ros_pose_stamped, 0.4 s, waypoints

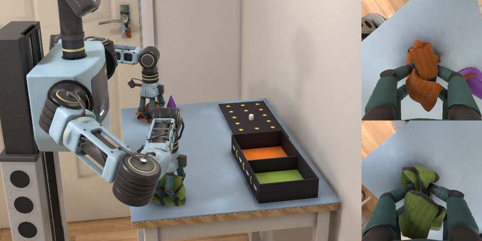R 309 -99 18, 1 0 -100, 33 94 0, 8, tips 19 -13 128, 19 11 128, -19 12 128, -19 -12 128. L 195 454 18, 0 0 -100, 36 93 0, 9, tips 19 14 129, 19 -11 128, -19 -12 129, -19 13 129. Base. Camera 474 -1552 861, -8 92 -39, 100 8 -3
right_pose: {position: {x: 0.3088, y: -0.0993, z: 0.0176}, orientation: {x: 0.168, y: 0.986, z: 0.002, w: 0.003}}
right_gripper: {position: 0.0077}
right_thumb: {thumb_x: 0.0185, thumb_y: -0.0131, thumb_z: 0.1283}
right_index: {index_x: 0.0186, index_y: 0.0108, index_z: 0.1277}
right_middle: {middle_x: -0.0186, middle_y: 0.0123, middle_z: 0.1280}
right_ring: {ring_x: -0.0186, ring_y: -0.0124, ring_z: 0.1283}
left_pose: {position: {x: 0.1946, y: 0.4539, z: 0.0176}, orientation: {x: 0.185, y: 0.983, z: 0.000, w: 0.001}}
left_gripper: {position: 0.0087}
left_thumb: {thumb_x: 0.0185, thumb_y: 0.0141, thumb_z: 0.1289}
left_index: {index_x: 0.0186, index_y: -0.0108, index_z: 0.1283}
left_middle: {middle_x: -0.0186, middle_y: -0.0116, middle_z: 0.1287}
left_ring: {ring_x: -0.0186, ring_y: 0.0128, ring_z: 0.1286}
base: {forward: 0.0000, left: 0.0000, turn_left: 0.000}

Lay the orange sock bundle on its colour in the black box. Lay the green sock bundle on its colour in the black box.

right_pose: {position: {x: 0.3100, y: -0.0996, z: 0.0406}, orientation: {x: 0.168, y: 0.986, z: 0.002, w: 0.003}}
right_gripper: {position: 0.0000}
right_thumb: {thumb_x: 0.0185, thumb_y: -0.0071, thumb_z: 0.1274}
right_index: {index_x: 0.0186, index_y: 0.0018, index_z: 0.1248}
right_middle: {middle_x: -0.0186, middle_y: 0.0020, middle_z: 0.1244}
right_ring: {ring_x: -0.0186, ring_y: -0.0024, ring_z: 0.1253}
left_pose: {position: {x: 0.1958, y: 0.4539, z: 0.0402}, orientation: {x: 0.185, y: 0.983, z: 0.000, w: 0.001}}
left_gripper: {position: 0.0000}
left_thumb: {thumb_x: 0.0185, thumb_y: 0.0071, thumb_z: 0.1269}
left_index: {index_x: 0.0186, index_y: -0.0019, index_z: 0.1243}
left_middle: {middle_x: -0.0186, middle_y: -0.0006, middle_z: 0.1247}
left_ring: {ring_x: -0.0186, ring_y: 0.0018, ring_z: 0.1247}
